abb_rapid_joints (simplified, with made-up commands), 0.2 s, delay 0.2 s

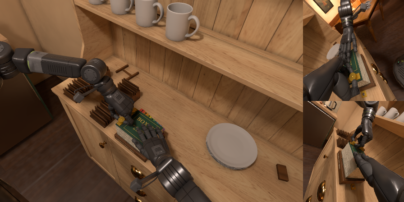R joints 99 69 -117 130 -124 23 -153, 392 -147 65, 18 21 -96, 59 76 27, 30, tips 56 104 74, 27 144 97, 4 153 102, -18 145 97, -40 123 85. L joints 96 31 -96 97 111 -53 -30, 435 1 111, 0 0 -100, -1 100 0, 10, tips 17 -29 107, 18 -63 108, 7 -45 63, -11 -42 56, -22 -42 51. Torso joints 306. Base. Camera 120 -296 726, 57 31 -76, 51 -86 3
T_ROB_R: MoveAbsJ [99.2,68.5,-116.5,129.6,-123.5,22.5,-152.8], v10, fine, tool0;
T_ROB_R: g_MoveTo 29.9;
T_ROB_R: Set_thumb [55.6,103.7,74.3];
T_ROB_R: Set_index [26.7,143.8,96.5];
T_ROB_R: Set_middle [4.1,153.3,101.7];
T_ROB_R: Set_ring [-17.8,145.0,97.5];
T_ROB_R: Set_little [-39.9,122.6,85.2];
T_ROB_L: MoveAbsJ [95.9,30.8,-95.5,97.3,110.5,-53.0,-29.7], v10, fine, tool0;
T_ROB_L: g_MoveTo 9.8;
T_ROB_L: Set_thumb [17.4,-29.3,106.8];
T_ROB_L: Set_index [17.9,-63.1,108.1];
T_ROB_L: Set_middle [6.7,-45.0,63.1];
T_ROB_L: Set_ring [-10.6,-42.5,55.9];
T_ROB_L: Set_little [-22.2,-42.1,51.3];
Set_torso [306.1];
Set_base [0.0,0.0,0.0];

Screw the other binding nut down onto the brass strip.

T_ROB_R: MoveAbsJ [100.1,66.5,-117.7,128.7,-120.8,25.3,-153.6], v40, fine, tool0;
T_ROB_R: g_MoveTo 14.9;
T_ROB_R: Set_thumb [55.6,103.6,74.4];
T_ROB_R: Set_index [26.7,142.8,96.5];
T_ROB_R: Set_middle [4.4,131.3,120.0];
T_ROB_R: Set_ring [-17.8,145.5,97.1];
T_ROB_R: Set_little [-39.8,122.4,85.6];
T_ROB_L: MoveAbsJ [89.8,17.8,-86.8,74.5,123.8,-84.8,-80.0], v500, fine, tool0;
T_ROB_L: g_MoveTo 0.0;
T_ROB_L: Set_thumb [17.1,-35.1,103.7];
T_ROB_L: Set_index [19.5,-54.0,103.8];
T_ROB_L: Set_middle [6.7,-44.3,62.9];
T_ROB_L: Set_ring [-10.8,-42.7,55.6];
T_ROB_L: Set_little [-21.8,-42.1,51.2];
Set_base [0.1,-0.1,0.0];
